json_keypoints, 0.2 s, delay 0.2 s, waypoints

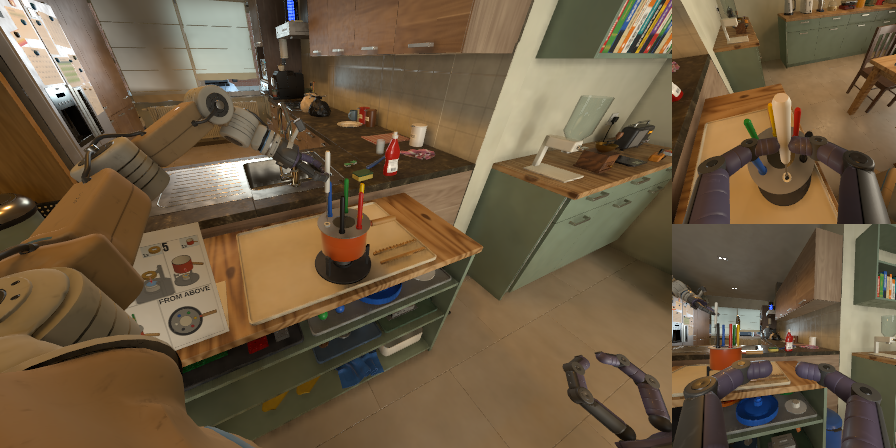R 469 -148 227, 68 69 26, 72 -70 -2, 23, tips 0 -20 130, 0 19 130. L 541 422 348, 61 -58 -54, -70 -72 0, 8, tips 0 12 130, 0 -12 131. Base. Head 37 35. Camera 89 55 601, 65 49 -58, 60 -80 0
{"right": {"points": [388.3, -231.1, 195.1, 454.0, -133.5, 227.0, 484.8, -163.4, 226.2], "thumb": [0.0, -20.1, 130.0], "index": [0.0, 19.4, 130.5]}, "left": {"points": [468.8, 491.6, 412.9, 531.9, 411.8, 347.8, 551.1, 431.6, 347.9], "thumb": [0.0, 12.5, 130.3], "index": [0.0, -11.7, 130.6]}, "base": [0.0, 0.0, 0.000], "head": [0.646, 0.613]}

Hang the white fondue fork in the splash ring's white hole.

{"right": {"points": [389.0, -231.8, 195.0, 453.9, -133.6, 227.0, 484.9, -163.3, 226.2], "thumb": [0.0, -20.0, 130.0], "index": [0.0, 19.5, 130.4]}, "left": {"points": [468.8, 490.6, 402.5, 534.5, 413.3, 337.5, 548.5, 427.6, 337.7], "thumb": [0.0, 5.3, 126.2], "index": [0.0, -0.8, 124.4]}, "base": [-0.5, -0.4, 0.001]}
